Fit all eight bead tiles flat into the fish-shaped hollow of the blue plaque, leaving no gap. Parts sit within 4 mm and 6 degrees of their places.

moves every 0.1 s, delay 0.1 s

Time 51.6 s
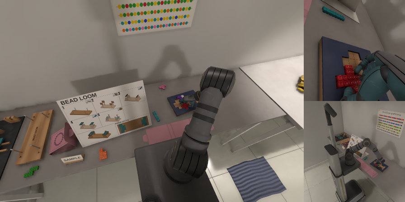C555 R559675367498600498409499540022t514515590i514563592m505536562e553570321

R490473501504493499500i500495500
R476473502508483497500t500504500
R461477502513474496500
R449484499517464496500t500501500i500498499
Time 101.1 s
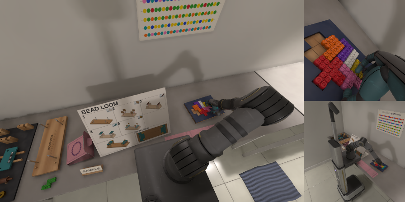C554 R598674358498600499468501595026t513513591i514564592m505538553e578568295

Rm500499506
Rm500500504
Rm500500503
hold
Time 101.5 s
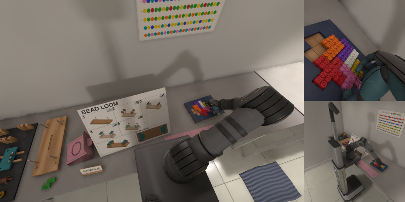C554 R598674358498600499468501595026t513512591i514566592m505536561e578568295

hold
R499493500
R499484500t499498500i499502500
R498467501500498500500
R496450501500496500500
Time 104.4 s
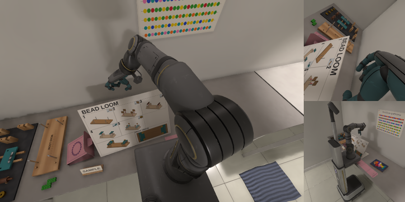C554 R464600335501600499400501497029t512511591i513568592m505536562e525544270

R419505448500483502500
R421507445500485502500
R422511442500488503500
R424515440500492502500
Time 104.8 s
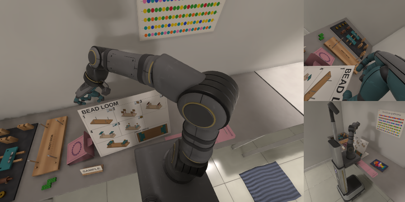C554 R438602318502600500403502478029t512511591i513568592m505536562e527545286

R427519438
R430523436
R433528435
R436533434
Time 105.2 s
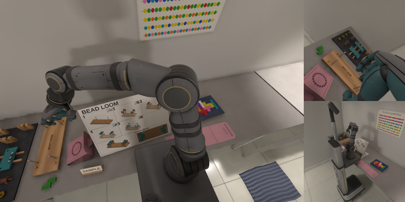C555 R413608299501600500404501471029t512511591i513568592m505536562e513551296

R440539434
R444545434
R449553437
R454560440
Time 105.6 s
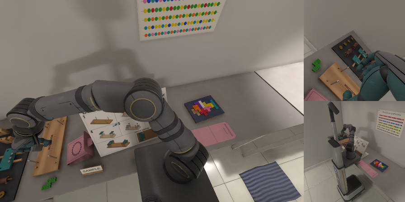C554 R394618277501600500404501471029t512511591i513568592m505536562e495560293

R460569446
R465576453
R473582462
R480584472
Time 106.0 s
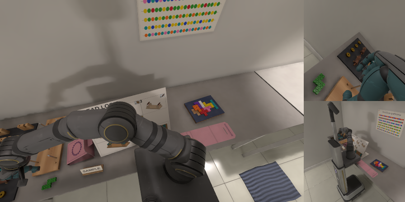C554 R380639259501600500404501471029t512511591i513568592m505536562e479574284

R489577483
R494567491
R498549497
R500534500
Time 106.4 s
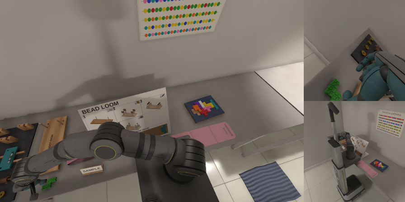C554 R375663251501600500404501471029t512511591i513568592m505536562e471589278

R501518501
R501508501
hold
hold
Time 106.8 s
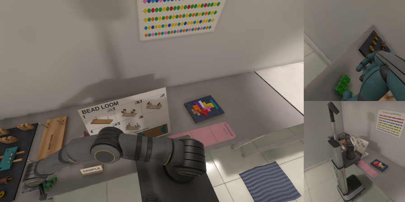C554 R374672251500600500404500471029t512511591i513568592m505536562e469594277

hold
hold
hold
R501498502
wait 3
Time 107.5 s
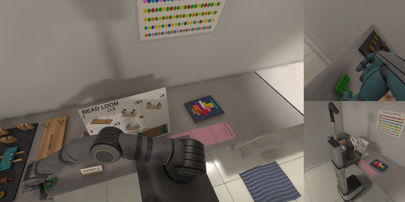C554 R374672251500600500404500471029t512511591i513568592m505536562e469594277

hold
R501508501
R501516501
R501521501
R501519501
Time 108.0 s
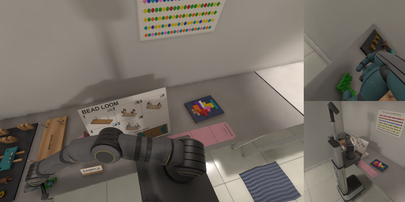C554 R374675251500600500404500471029t512511591i513568592m505536562e469596277

R501513501
R501507501t501503500i501497500
Rt501506500i501495500
R501501500500501500500i501495500
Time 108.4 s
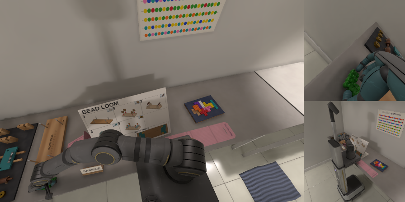C554 R375679251500600500404500471027t513512591i513567592m505536562e468599277

Ri501495500
R501499500500500500500t500499499i500499499
Rt500502499i500496499m500500499
R501499501t500505498i500493497m500500497
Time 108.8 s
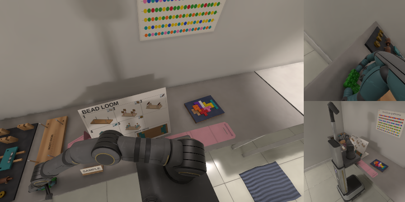C554 R375680251500600500404500471023t513514591i514563592m505536562e468599276

Rt501507499i501493498
Ri501492498m500500497
Rt501508498m500500497
hold
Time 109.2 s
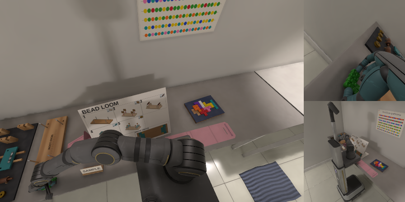C554 R375680251500600500404500471022t514515591i514562591m505536559e468599277

R501495501m500500497
R501489501
R501476501
R502461502500502501500m500500498
